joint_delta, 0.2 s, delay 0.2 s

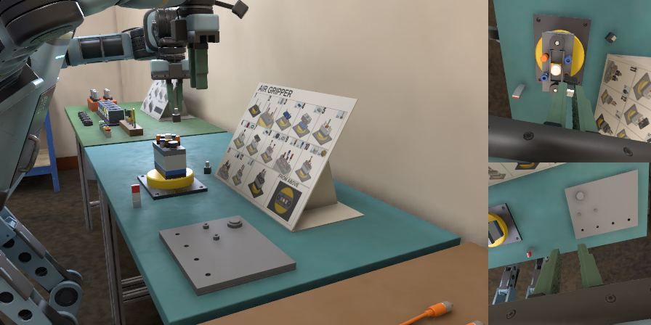R joints 147 65 -102 106 109 -103 32, 442 -365 306, 0 1 -100, 16 -99 -1, 23. L joints 118 3 -81 90 -86 99 -1, 432 -61 216, 1 0 -100, 100 2 1, 9. Torso joints 432. Base. Camera 299 -1175 381, 26 92 -28, 96 -28 -1

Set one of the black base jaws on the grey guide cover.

R500501500501500500500500 L480467480519486477631491
